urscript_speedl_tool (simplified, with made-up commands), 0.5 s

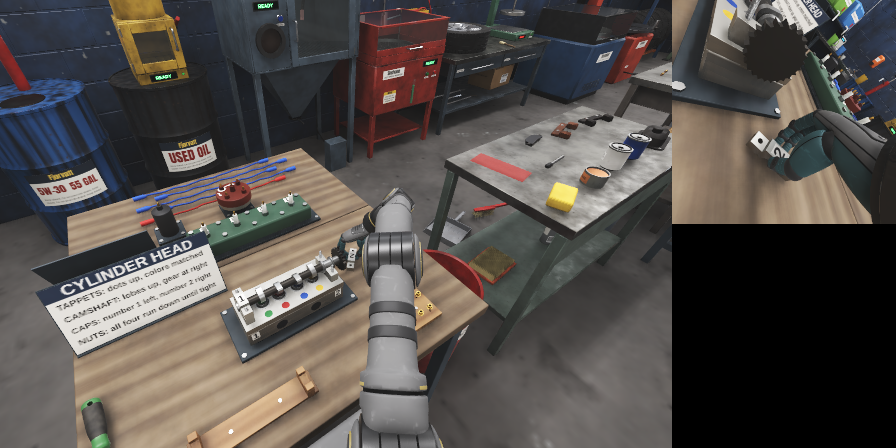R 45 673 642, 0 100 -1, -99 0 17, 14, tips 13 27 104, 20 53 105, 5 53 104. Base. Camera 696, 0 65 76, 100 0 0

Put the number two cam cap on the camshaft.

speedl(in_tool([0.012, 0.006, -0.145, 0.00, 0.00, 0.22]), a=5)
rq_move(255)
set_thumb([-0.002, -0.008, 0.004])
set_index([0.000, 0.005, 0.002])
set_middle([0.001, 0.003, 0.002])
set_base([0.000, 0.000, 0.000])
